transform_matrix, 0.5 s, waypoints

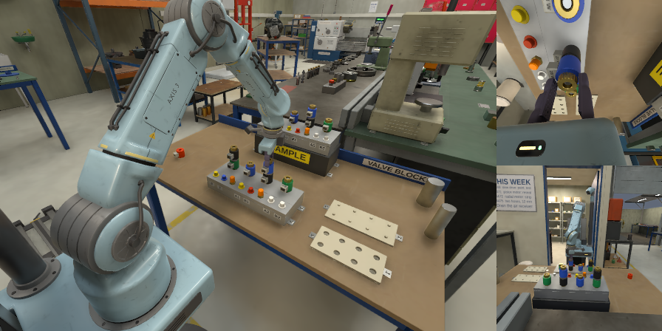R 594 5 156, 0 0 -100, 96 26 0, 35. Base. Camera -3 -343 572, 67 50 -55, 60 -80 0
matrix: -0.265 0.964 0.003 0.594 0.964 0.265 0.003 0.005 0.002 0.003 -1.000 0.156; gripper: 0.035
base: 0.000 0.000 0.000

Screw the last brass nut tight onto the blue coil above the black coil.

matrix: -0.980 0.200 0.004 0.580 0.200 0.980 0.003 0.017 -0.003 0.004 -1.000 0.156
